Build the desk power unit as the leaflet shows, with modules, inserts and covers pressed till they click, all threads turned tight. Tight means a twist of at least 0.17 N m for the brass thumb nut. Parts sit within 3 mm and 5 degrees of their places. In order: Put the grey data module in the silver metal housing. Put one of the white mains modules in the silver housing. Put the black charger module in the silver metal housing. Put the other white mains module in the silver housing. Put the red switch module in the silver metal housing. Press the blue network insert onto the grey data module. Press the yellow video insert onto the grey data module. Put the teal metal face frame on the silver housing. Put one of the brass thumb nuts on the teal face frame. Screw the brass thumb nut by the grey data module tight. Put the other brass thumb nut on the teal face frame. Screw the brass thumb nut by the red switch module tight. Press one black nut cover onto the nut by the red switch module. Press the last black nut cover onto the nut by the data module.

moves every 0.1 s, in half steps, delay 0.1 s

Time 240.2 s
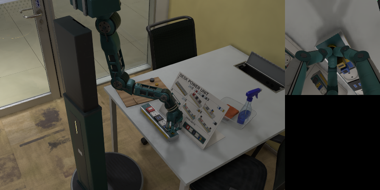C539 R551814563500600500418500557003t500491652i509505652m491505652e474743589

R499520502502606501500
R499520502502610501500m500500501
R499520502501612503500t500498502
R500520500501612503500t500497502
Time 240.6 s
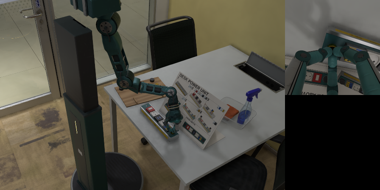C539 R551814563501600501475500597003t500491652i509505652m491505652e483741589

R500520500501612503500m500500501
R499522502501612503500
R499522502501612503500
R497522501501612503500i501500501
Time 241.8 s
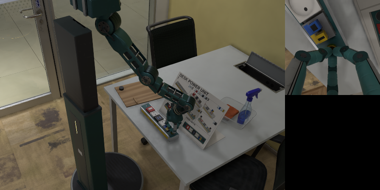C539 R551814563501600499584499446002t500490652i508505652m492505652e512725573

R497522503502610501500
R496522505502612501500
R498522506500612500500m498501501
R498522506502612501500
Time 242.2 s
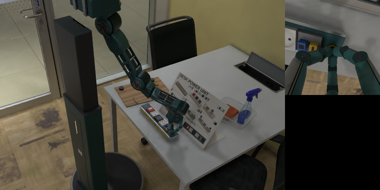C539 R551814563500600499521499402002t500490652i508505653m492505653e500733573

R499522504502610501500i503502501
R499522504502610501500
R499522504500612500500t500494502
R499522504500612500500i503502502
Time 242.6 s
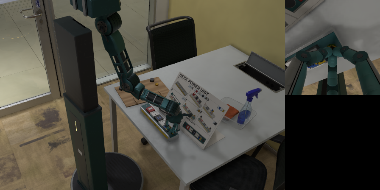C539 R551814563500600500445500417002t500491652i508505652m491505652e486740578

R500522504500610500500
R500522504502602501500t500494503m498501502
R499522504502594501500i504502502
R500518504500574500500t500493503
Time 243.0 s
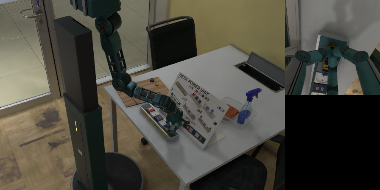C539 R551814563500600500402500480003t500490652i508505652m491505652e475743585

R501508503500540500500
R501504503502496501500
R501504503501454503500t500494503i504502502m497502502
R501504503500424500500
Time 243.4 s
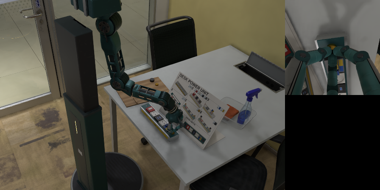C539 R551814563500600500400500509005t500488653i509505653m492505653e473744587

R499504502500406500500t500501500
R499504502502396501500t500504498i502501501
R500504500502392501500t500505497
R502504501502392501500t500504498i501500501m497502501
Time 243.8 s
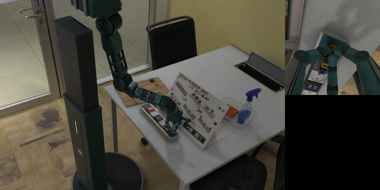C539 R551814563500600499415499447007t500486654i511506653m491505653e478742583

R502504501502390501500
R500504500503390503500i500500501
R500504500503392503500
R499504502501390503500
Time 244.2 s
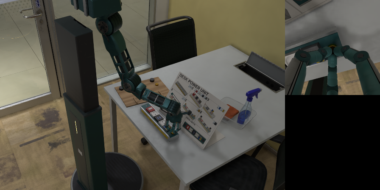C539 R551814563501600499478499403005t500490652i510506653m491505653e491738576

R499504502501390503500
R499504504501390503500
R499504504501392503500i501501500
R499504504499392504500m499501500
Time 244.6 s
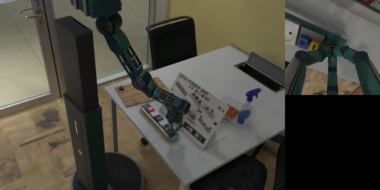C539 R551814563502600499554499416005t500490652i509505653m490506653e504730573

R499504502499390504500
R499504502499394502500
R497504501499430502500m499500501
hold
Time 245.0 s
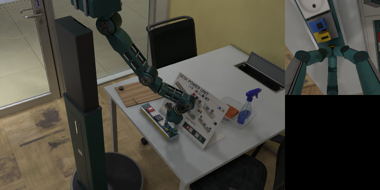C539 R551814563501600500598499479004t500490652i509505652m490506652e511726576

R497504501499496502500m500500501
hold
Rm500500501
R497504501499496502500
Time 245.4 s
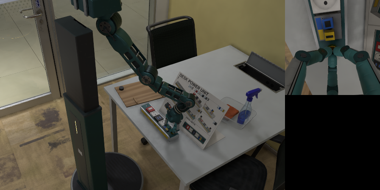C539 R551814563501600500600499491004t500490652i509505652m490505652e512726578

R497504501500460500500
R499504502500420500500
R499504504500398500500i500500501
R497504503499392502500
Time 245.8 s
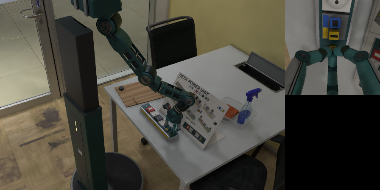C539 R551814563501600500598499520003t500490652i509505652m492505652e510728580

R497504501497392501500
R497504501498392499500
R498504499498390499500
R498504499498390499500m498501501
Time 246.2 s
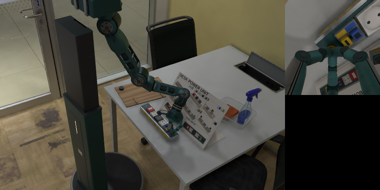C539 R551814563500600501555499583002t500490652i508505653m492505652e499736586

R498504499498392499500
R497504501500392500500
R497504501501390498500i502501500
R498504499501392498500
